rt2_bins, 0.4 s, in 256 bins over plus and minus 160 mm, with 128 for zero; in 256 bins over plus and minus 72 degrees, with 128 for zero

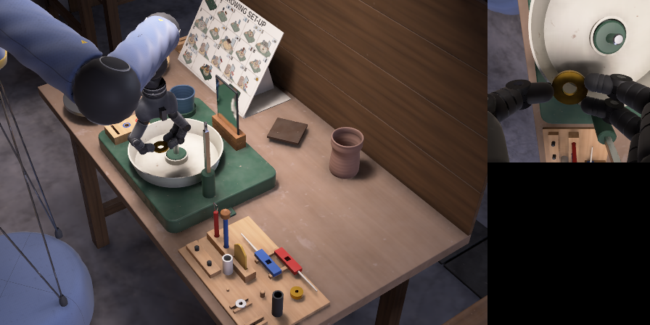R 430 -456 926, 0 1 -100, 100 -5 0, 32, tips 0 -29 159, 15 26 161, -15 26 160. Base. Camera -169 -1779 2106, 41 63 -65, 84 -55 0

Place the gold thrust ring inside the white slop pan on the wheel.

0 175 164 100 128 128 137 226 128 128 128 128 128 128 128 128 128 128 128 128
